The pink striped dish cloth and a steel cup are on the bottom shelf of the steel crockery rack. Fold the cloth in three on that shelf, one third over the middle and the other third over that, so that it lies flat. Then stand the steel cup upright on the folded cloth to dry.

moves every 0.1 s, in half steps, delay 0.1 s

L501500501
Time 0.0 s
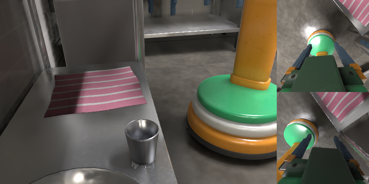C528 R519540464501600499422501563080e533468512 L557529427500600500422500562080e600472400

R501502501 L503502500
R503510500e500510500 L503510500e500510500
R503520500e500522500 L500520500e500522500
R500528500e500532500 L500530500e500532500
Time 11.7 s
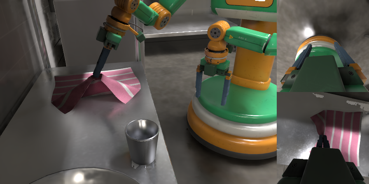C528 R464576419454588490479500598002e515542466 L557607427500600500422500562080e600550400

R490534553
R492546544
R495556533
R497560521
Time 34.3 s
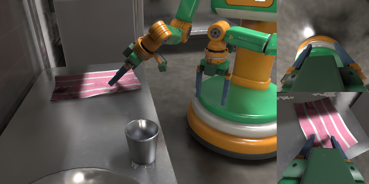C528 R474588436435572524527493596056e534556466 L557607427500600500422500562080e600550400

R445494475501462493490
R446494473501462493500
R446494473498462493489
R448494474498464493500
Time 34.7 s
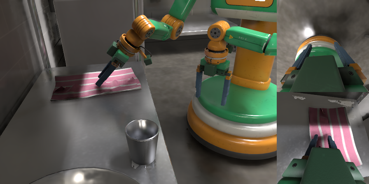C528 R461587429436577504495491599026e525551469 L557607427500600500422500562080e600550400

R449494476500464492489
R449494476500462492500
R448496474500462494493
R449498476500462494500
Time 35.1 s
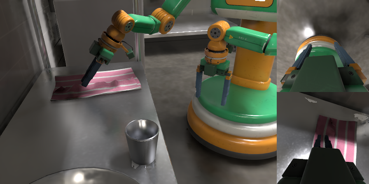C528 R449586424442581487467492594004e516545469 L557607427500600500422500562080e600550400

R452500478500464492495
R467510486498474496500
R484522491499486499500
R493532496
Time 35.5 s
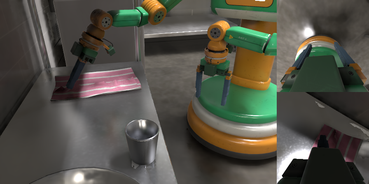C528 R440588420450583474447495585000e511537465 L557607427500600500422500562080e600550400

R499534501500498500516
R499520507
R494504513499500501531
R490498518
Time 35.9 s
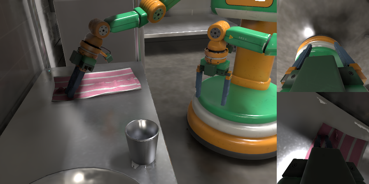C528 R439594420451583473446495584016e511536463 L557607427500600500422500562080e600550400

R491500519500500500521
R491498519
R490498520503502500523
R488498522
